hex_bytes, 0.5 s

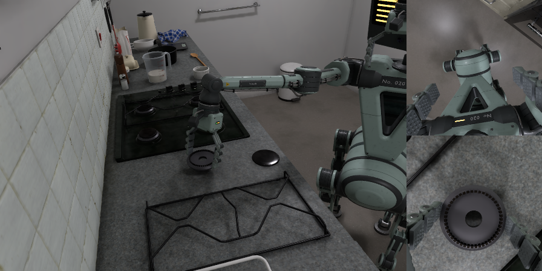R -47 570 752, -19 96 -20, -72 0 69, 102. L 551 353 869, 0 100 0, -85 0 53, 116. Camera 614, -4 54 84, 100 7 0

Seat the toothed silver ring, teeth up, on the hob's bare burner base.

3BAB6461B800800800423800800800800800800000
